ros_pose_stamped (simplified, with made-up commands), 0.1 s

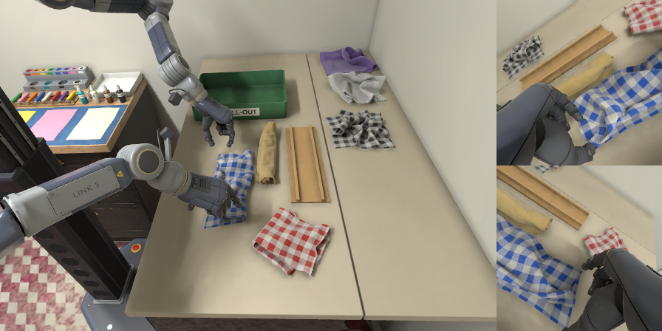R 464 -141 62, -5 17 -98, 100 7 -4, 71, tips 15 -12 123, 16 105 124, 6 44 76, -10 40 66, -22 39 59. L 454 96 62, -5 -17 -98, -100 8 3, 20, tips 16 -22 124, 15 -72 126, 7 -43 74, -10 -40 66, -22 -39 59. Base. Camera 602 -599 641, -8 71 -70, 100 4 -7
right_pose: {position: {x: 0.4641, y: -0.1405, z: 0.0621}, orientation: {x: -0.682, y: -0.726, z: -0.046, w: 0.076}}
right_gripper: {position: 0.0714}
right_thumb: {thumb_x: 0.0149, thumb_y: -0.0119, thumb_z: 0.1231}
right_index: {index_x: 0.0156, index_y: 0.1052, index_z: 0.1238}
right_middle: {middle_x: 0.0062, middle_y: 0.0437, middle_z: 0.0764}
right_ring: {ring_x: -0.0101, ring_y: 0.0400, ring_z: 0.0658}
right_little: {little_x: -0.0217, little_y: 0.0388, little_z: 0.0591}
left_pose: {position: {x: 0.4536, y: 0.0960, z: 0.0623}, orientation: {x: 0.678, y: -0.730, z: 0.047, w: 0.076}}
left_gripper: {position: 0.0205}
left_thumb: {thumb_x: 0.0156, thumb_y: -0.0220, thumb_z: 0.1241}
left_index: {index_x: 0.0153, index_y: -0.0718, index_z: 0.1255}
left_middle: {middle_x: 0.0066, middle_y: -0.0431, middle_z: 0.0736}
left_ring: {ring_x: -0.0098, ring_y: -0.0403, ring_z: 0.0658}
left_little: {little_x: -0.0217, little_y: -0.0392, little_z: 0.0591}
base: {forward: 0.0000, left: 0.0000, turn_left: 0.000}

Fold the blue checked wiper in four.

right_pose: {position: {x: 0.4641, y: -0.1405, z: 0.0620}, orientation: {x: -0.682, y: -0.726, z: -0.046, w: 0.076}}
right_gripper: {position: 0.0703}
right_thumb: {thumb_x: 0.0149, thumb_y: -0.0097, thumb_z: 0.1240}
right_index: {index_x: 0.0150, index_y: 0.0994, index_z: 0.1247}
right_middle: {middle_x: 0.0059, middle_y: 0.0434, middle_z: 0.0742}
right_ring: {ring_x: -0.0101, ring_y: 0.0399, ring_z: 0.0658}
right_little: {little_x: -0.0211, little_y: 0.0390, little_z: 0.0588}
left_pose: {position: {x: 0.4535, y: 0.0960, z: 0.0623}, orientation: {x: 0.678, y: -0.730, z: 0.048, w: 0.074}}
left_gripper: {position: 0.0204}
left_thumb: {thumb_x: 0.0155, thumb_y: -0.0205, thumb_z: 0.1242}
left_index: {index_x: 0.0153, index_y: -0.0727, index_z: 0.1255}
left_middle: {middle_x: 0.0066, middle_y: -0.0431, middle_z: 0.0738}
left_ring: {ring_x: -0.0098, ring_y: -0.0403, ring_z: 0.0659}
left_little: {little_x: -0.0215, little_y: -0.0392, little_z: 0.0591}
